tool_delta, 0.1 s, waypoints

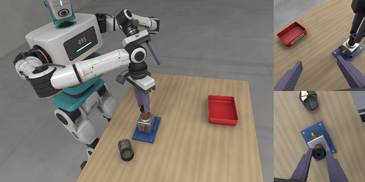R -44 567 584, 0 100 0, -59 0 81, 36. L 4 491 773, 39 77 -51, -79 0 -61, 90. Base. Camera 713, -8 63 77, 99 13 0

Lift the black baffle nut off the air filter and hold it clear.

R500500499500500552478 L501500500499500500500 B500500500
